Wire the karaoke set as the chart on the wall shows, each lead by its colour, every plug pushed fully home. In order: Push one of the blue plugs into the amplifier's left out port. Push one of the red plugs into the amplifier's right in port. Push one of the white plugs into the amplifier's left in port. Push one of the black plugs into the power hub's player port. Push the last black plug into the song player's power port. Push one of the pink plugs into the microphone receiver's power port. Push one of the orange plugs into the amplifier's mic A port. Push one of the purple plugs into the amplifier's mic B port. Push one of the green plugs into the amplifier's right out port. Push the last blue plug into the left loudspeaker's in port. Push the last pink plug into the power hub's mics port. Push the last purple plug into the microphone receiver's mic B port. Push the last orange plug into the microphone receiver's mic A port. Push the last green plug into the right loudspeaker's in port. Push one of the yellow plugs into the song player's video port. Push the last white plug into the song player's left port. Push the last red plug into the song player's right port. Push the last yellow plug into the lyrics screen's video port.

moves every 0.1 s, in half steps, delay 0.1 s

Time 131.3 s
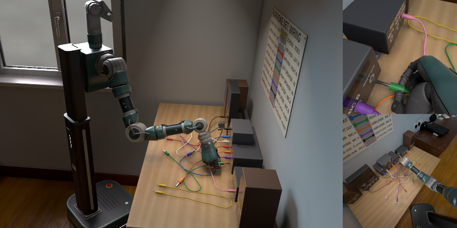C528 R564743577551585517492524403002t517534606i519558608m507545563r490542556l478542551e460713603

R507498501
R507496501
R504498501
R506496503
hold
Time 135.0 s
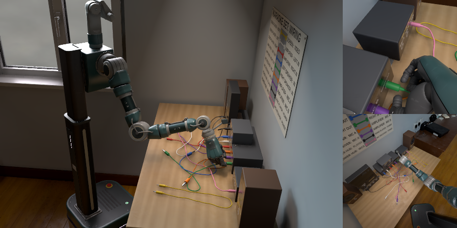C528 R566734579555581518499522403014t517526606i517568608m507543575r490540566l478539559e457712600

R426458519490466502500i500499500
R457480512494478500500
R485492505
R499500501
hold
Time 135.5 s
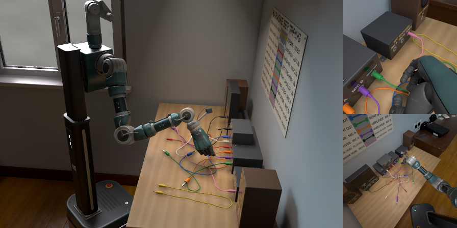C528 R554726582551583524518517403013t517527606i517567608m507543575r490540566l478539559e447713595

hold
hold
B505505500
B513515500
B522526500
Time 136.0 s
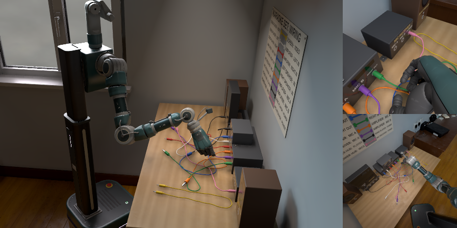C528 R554727584551583525518518403013t517527606i517567608m507543575r490540566l478539559e447713599

B526531500
B522526500
B512513500
hold
hold
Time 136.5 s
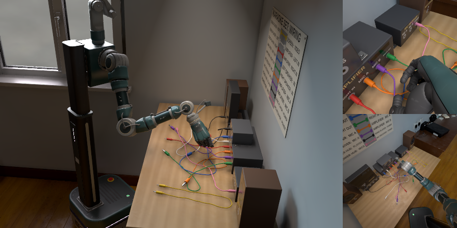C528 R554726599551583524518517403013t517527606i517567608m507543575r490540566l478539559e447713612

hold
hold
hold
hold
hold
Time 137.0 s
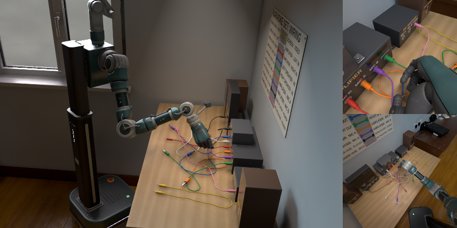C528 R554726598551583524518517403013t517527606i517567608m507543575r490540566l478539559e447713611

hold
hold
R469494510494486500500
R440492522492472500500
R423496525489462501500
R423506525487458499500e402488474
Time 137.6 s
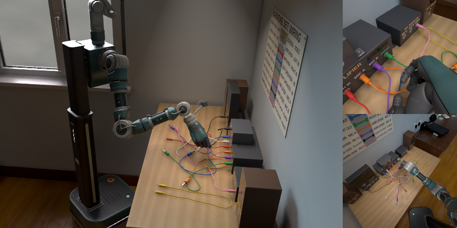C528 R546726600547584527530513406013t517527606i517567608m507543575r490540566l478539559e435713609

R426520525487456496500e395482476
R429532525488456495500
R438548524490456496500
R449560521490460496500
R467560513493472496500
